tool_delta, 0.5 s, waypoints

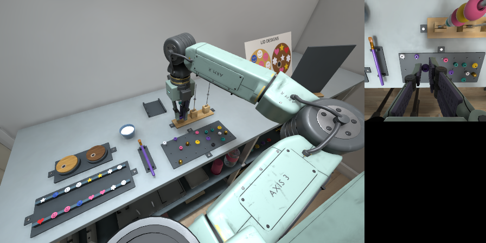R -7 393 429, 0 100 0, 89 0 46, 14. Base. Head -28 45. Camera 524, 0 71 71, 100 0 0

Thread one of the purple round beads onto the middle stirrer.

R553574419500500471495 B500500500
